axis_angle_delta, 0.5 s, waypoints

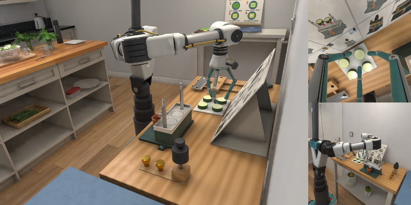R 540 -187 70, 0 0 -100, -86 -50 0, 58, tips 0 -35 199, 31 18 199, -30 18 200. Base. Camera 786 -1133 539, -47 76 -44, 87 49 -8

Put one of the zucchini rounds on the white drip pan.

position: -0.1 0.1 -4.3; gripper: 5.9; thumb: 0.0 0.0 0.0; index: 0.1 0.0 0.0; middle: 0.0 0.0 0.0
base: 0.0 0.0 0.0
